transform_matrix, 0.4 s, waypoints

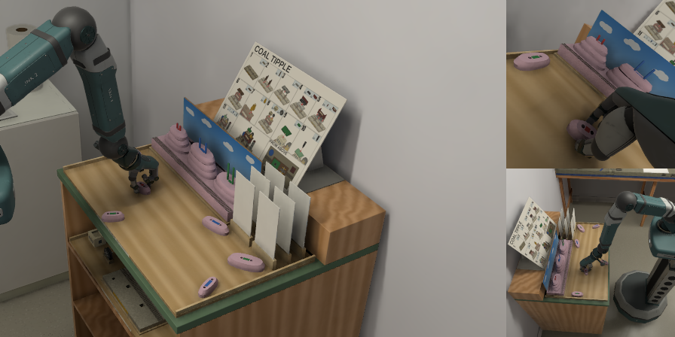R 538 239 24, -1 13 -99, 97 25 2, 16, tips 14 24 124, 15 66 125, 7 44 74. Camera -8 -1338 1161, 42 73 -54, 89 -46 7
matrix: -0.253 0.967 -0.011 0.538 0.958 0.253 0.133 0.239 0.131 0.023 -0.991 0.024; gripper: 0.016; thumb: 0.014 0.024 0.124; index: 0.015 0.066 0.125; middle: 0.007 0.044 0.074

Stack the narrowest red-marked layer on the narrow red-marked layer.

matrix: 0.070 0.996 0.057 0.537 0.908 -0.087 0.410 0.237 0.414 0.023 -0.910 0.022; gripper: 0.000; thumb: 0.017 0.036 0.122; index: 0.016 0.055 0.122; middle: 0.007 0.044 0.069
